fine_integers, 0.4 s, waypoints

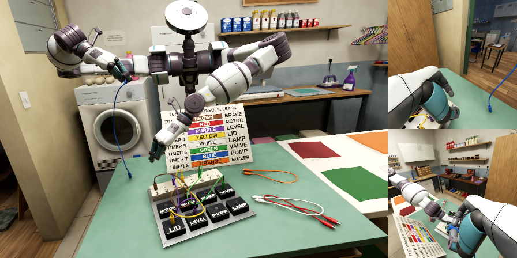R 581 -293 435, -29 49 -82, 87 50 -1, 0, tips 23 43 133, 27 69 136, 9 55 79. L 672 -214 149, -23 -44 -87, -88 48 -1, 17, tips 22 -32 153, 23 -84 155, 9 -54 93. Base. Camera 1442 -127 536, -93 8 -35, 11 99 -7
58141,-29321,43550,-12963,-22317,-3971,0,2326,4296,13335,2719,6910,13583,857,5532,7868,67197,-21412,14866,13603,-23106,3732,1694,2151,-3188,15330,2298,-8418,15492,888,-5426,9254,0,0,0

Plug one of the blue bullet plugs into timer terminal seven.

58134,-29321,43558,-12964,-22320,-3970,52,2486,5028,13043,2839,6222,13247,859,5538,7868,67191,-21410,14869,13603,-23106,3733,1696,2165,-3186,15327,2293,-8433,15491,886,-5424,9261,4,4,2
